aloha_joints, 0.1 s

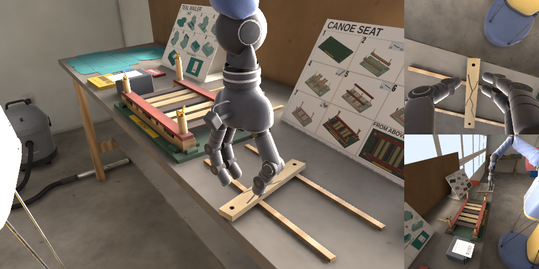R joints 122 42 -124 132 -67 10 63, 569 -209 890, -1 0 -100, -38 92 0, 44, tips 0 -34 176, 15 32 178, -15 33 178. Torso joints 594. Base. Camera 335 -699 1244, 28 86 -43, 93 -35 -8
[2.122, 0.732, -2.157, 2.307, -1.162, 0.174, 1.095, 0.29, 0.000, -0.034, 0.176, 0.015, 0.032, 0.178, -0.015, 0.033, 0.178, 0.594, 0.000, 0.000, 0.000]

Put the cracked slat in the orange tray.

[2.101, 0.736, -2.181, 2.332, -1.142, 0.128, 1.107, 0.29, 0.000, -0.034, 0.177, 0.015, 0.032, 0.178, -0.015, 0.033, 0.178, 0.593, 0.000, 0.000, 0.000]
